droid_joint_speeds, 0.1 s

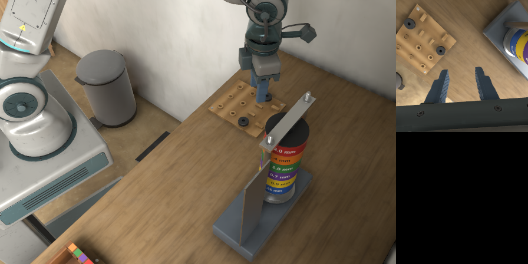R joints 9 31 -35 95 20 60 -22, 492 -294 213, -1 0 -100, -48 -88 0, 40. Torso joints 523. Base. Camera 58 -698 822, 33 51 -79, 80 -60 -5

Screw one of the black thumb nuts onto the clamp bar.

[-0.04, 0.35, 0.35, -0.24, -0.05, -0.15, -0.50, 0.63, 0.000, 0.000, 0.000, 0.00]
